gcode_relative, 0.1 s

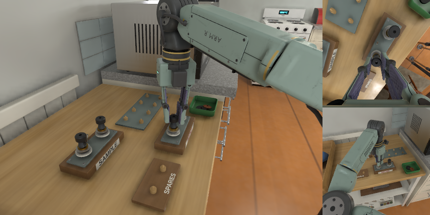R 706 80 90, 0 0 -100, -92 -40 0, 23. Camera 620 544 369, 22 -85 -48, -97 -26 1

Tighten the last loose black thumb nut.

G91 G1 X0.0 Y-0.2 Z-0.5 A-0.1 B0.0 C-11.8 S19.5
